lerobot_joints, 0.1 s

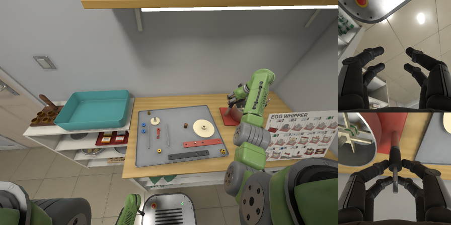R joints 31 29 48 35 52 -116 -87, 646 -467 1022, 36 5 -93, -15 99 -1, 18, tips 18 -16 147, 18 19 147, -18 8 144, -18 -10 144. L joints -2 -18 -12 73 146 58 147, 130 255 509, -9 24 -97, -83 51 21, 40, tips 18 28 147, 18 -28 147, -18 -28 147, -18 28 147. Torso joints 739. Base. Camera 109 -7 1581, 64 -4 -77, -7 -100 0
{"right_j1.pos": 30.7, "right_j2.pos": 29.2, "right_j3.pos": 47.9, "right_j4.pos": 35.0, "right_j5.pos": 52.0, "right_j6.pos": -116.4, "right_j7.pos": -87.2, "right_grip.pos": 15, "right_thumb_x.pos": 18.2, "right_thumb_y.pos": -15.7, "right_thumb_z.pos": 146.6, "right_index_x.pos": 18.4, "right_index_y.pos": 18.8, "right_index_z.pos": 146.8, "right_middle_x.pos": -18.4, "right_middle_y.pos": 8.1, "right_middle_z.pos": 144.1, "right_ring_x.pos": -18.4, "right_ring_y.pos": -9.6, "right_ring_z.pos": 143.8, "left_j1.pos": -1.9, "left_j2.pos": -18.2, "left_j3.pos": -12.1, "left_j4.pos": 72.6, "left_j5.pos": 146.5, "left_j6.pos": 58.1, "left_j7.pos": 146.6, "left_grip.pos": 32, "left_thumb_x.pos": 18.4, "left_thumb_y.pos": 28.1, "left_thumb_z.pos": 146.7, "left_index_x.pos": 18.4, "left_index_y.pos": -27.8, "left_index_z.pos": 146.5, "left_middle_x.pos": -18.4, "left_middle_y.pos": -27.8, "left_middle_z.pos": 146.5, "left_ring_x.pos": -18.4, "left_ring_y.pos": 27.7, "left_ring_z.pos": 146.5, "t1.pos": 738.8, "forward.pos": 0.0, "left.pos": 0.0, "turn_left.pos": 0.0}

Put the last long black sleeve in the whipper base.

{"right_j1.pos": 30.7, "right_j2.pos": 28.2, "right_j3.pos": 47.1, "right_j4.pos": 35.8, "right_j5.pos": 51.1, "right_j6.pos": -114.8, "right_j7.pos": -88.3, "right_grip.pos": 3, "right_thumb_x.pos": 18.2, "right_thumb_y.pos": -13.2, "right_thumb_z.pos": 145.6, "right_index_x.pos": 18.4, "right_index_y.pos": 15.2, "right_index_z.pos": 145.8, "right_middle_x.pos": -18.4, "right_middle_y.pos": 8.8, "right_middle_z.pos": 144.1, "right_ring_x.pos": -18.4, "right_ring_y.pos": -10.1, "right_ring_z.pos": 144.4, "left_j1.pos": -1.9, "left_j2.pos": -18.2, "left_j3.pos": -12.1, "left_j4.pos": 72.6, "left_j5.pos": 146.5, "left_j6.pos": 58.0, "left_j7.pos": 146.6, "left_grip.pos": 31, "left_thumb_x.pos": 18.4, "left_thumb_y.pos": 28.0, "left_thumb_z.pos": 146.8, "left_index_x.pos": 18.4, "left_index_y.pos": -27.6, "left_index_z.pos": 146.7, "left_middle_x.pos": -18.4, "left_middle_y.pos": -27.6, "left_middle_z.pos": 146.7, "left_ring_x.pos": -18.4, "left_ring_y.pos": 28.3, "left_ring_z.pos": 146.7, "t1.pos": 738.8, "forward.pos": 0.0, "left.pos": 0.0, "turn_left.pos": 0.0}
